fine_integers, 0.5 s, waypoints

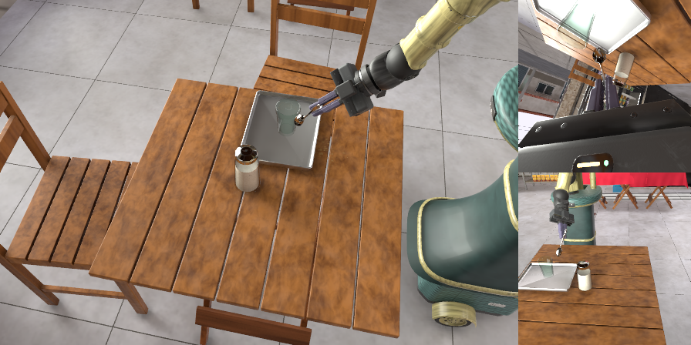R 600 97 183, 75 16 -64, -55 70 -46, 6. Camera 585 839 944, 12 -57 -81, -98 -20 0
59966,9660,18303,-9499,20706,-2321,606

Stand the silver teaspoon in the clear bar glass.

64015,1712,20250,-3414,21729,1596,0
